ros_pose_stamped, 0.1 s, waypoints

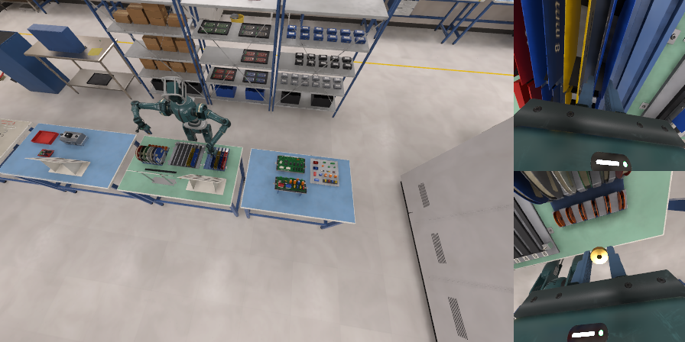R 320 -369 216, 0 0 -100, -1 -100 0, 29. L 414 374 48, 1 0 -100, 2 -100 0, 20. Base. Camera 1325 1028 1799, -41 -7 -91, -15 99 0
right_pose: {position: {x: 0.3199, y: -0.3694, z: 0.2165}, orientation: {x: 1.000, y: -0.005, z: -0.002, w: 0.000}}
right_gripper: {position: 0.0288}
left_pose: {position: {x: 0.4145, y: 0.3741, z: 0.0480}, orientation: {x: 1.000, y: 0.009, z: 0.004, w: 0.000}}
left_gripper: {position: 0.0196}
base: {forward: 0.0000, left: 0.0000, turn_left: 0.000}

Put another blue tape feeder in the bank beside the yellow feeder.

right_pose: {position: {x: 0.3201, y: -0.3696, z: 0.2171}, orientation: {x: 1.000, y: -0.006, z: 0.001, w: -0.001}}
right_gripper: {position: 0.0000}
left_pose: {position: {x: 0.4145, y: 0.3741, z: 0.0680}, orientation: {x: 1.000, y: 0.007, z: 0.004, w: 0.002}}
left_gripper: {position: 0.0000}
base: {forward: -0.0003, left: 0.0001, turn_left: 0.000}
